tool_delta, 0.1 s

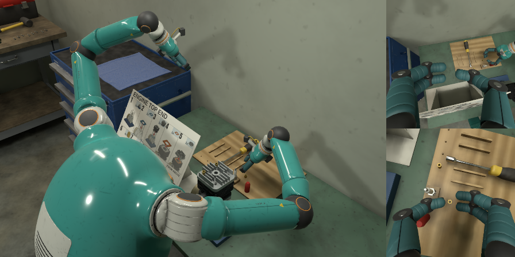R 207 947 1027, -37 87 33, 56 -7 83, 17, tips 0 -18 130, 12 17 131, -12 17 131. L -27 610 1208, 52 81 26, 45 0 -89, 15, tips 0 17 129, 12 -16 131, -12 -16 130. Base. Camera 1017, 0 60 80, 100 0 0

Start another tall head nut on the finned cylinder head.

R491499516500500500499t500500500i500500500m500500500 L500500500t500500500i500500500m500500500 B500500500
